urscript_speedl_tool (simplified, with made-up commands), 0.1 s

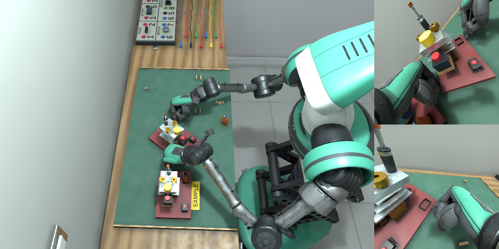R -54 1131 801, -22 91 -36, -89 -4 45, 0, tips 21 44 80, 17 47 124, 7 44 74, -10 40 66, -22 39 60. L -48 1130 610, -3 100 6, 87 6 -49, 0, tips 21 -44 80, 18 -46 124, 6 -44 75, -10 -40 66, -22 -38 60. Base. Camera 1157, 0 82 57, 100 0 0

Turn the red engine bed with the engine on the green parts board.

right: speedl(in_tool([0.018, 0.024, 0.000, 0.13, 0.00, -0.26]), a=5)
right: rq_move(255)
right: set_thumb([0.000, 0.000, 0.000])
right: set_index([0.000, 0.000, 0.000])
right: set_middle([0.000, 0.000, 0.000])
right: set_ring([0.000, 0.000, 0.000])
right: set_little([0.000, 0.000, 0.000])
left: speedl(in_tool([0.018, 0.022, 0.000, 0.03, 0.01, -0.24]), a=5)
left: rq_move(255)
left: set_thumb([0.000, 0.000, 0.000])
left: set_index([0.000, 0.000, 0.000])
left: set_middle([0.000, 0.000, 0.000])
left: set_ring([0.000, 0.000, 0.000])
left: set_little([0.000, 0.000, 0.000])
set_base([0.000, 0.000, 0.00])
